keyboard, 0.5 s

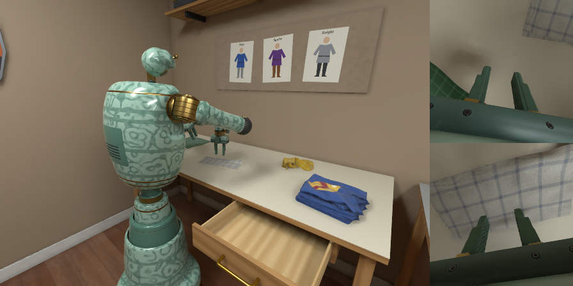R 30 450 1267, 0 100 -1, 91 -1 -42, 41. L -149 379 1427, 34 93 15, -36 27 -89, 34. Base. Camera 1320, 0 29 96, 100 1 0

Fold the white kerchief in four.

R> d2 f43 w6 e1
